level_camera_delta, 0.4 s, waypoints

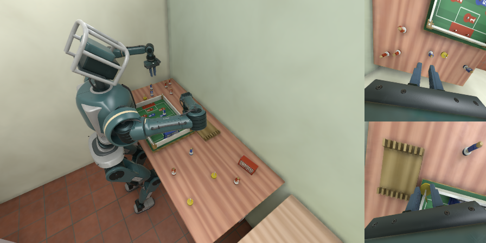R 78 830 786, 21 97 -12, -50 0 -87, 25. L -228 720 1234, 1 100 -1, -81 0 -59, 19. Base. Camera 925, 1 72 70, 100 -1 0

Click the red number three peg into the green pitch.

R509450484501505501514 L500500500500500500501 B500500500
